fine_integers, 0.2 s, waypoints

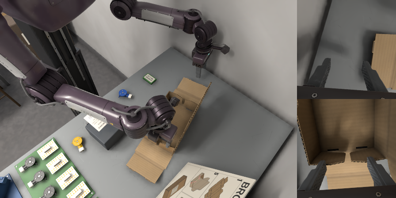R 458 -113 76, 0 -1 -100, 100 -4 0, 73. L 474 288 53, 14 -1 -99, -3 -100 0, 56. Base. Camera 567 -350 749, -28 46 -84, 87 49 -2
45837,-11250,7555,22576,21789,-77,7344,47369,28771,5336,31266,-502,2228,5611,0,0,0

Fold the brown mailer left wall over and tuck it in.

45519,-11162,6695,22599,21780,-51,7369,47491,28508,4356,31271,-515,2228,5611,2,4,0
